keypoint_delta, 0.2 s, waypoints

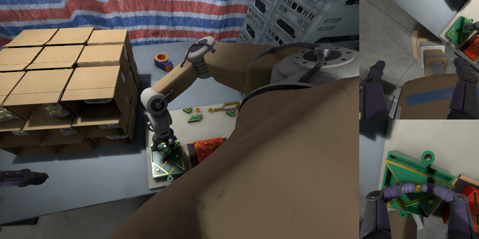R -66 640 272, 0 100 0, 87 0 49, 8, tips 0 -13 129, 0 11 130. L -263 228 -8, 0 100 0, 67 0 74, 126, tips 0 75 146, 0 -74 147. Base. Head -48 56. Camera 730, 0 83 56, 100 0 0

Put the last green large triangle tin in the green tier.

R500502500507500504493500496t500505497i500492495 L499500500 B500500500 E504499
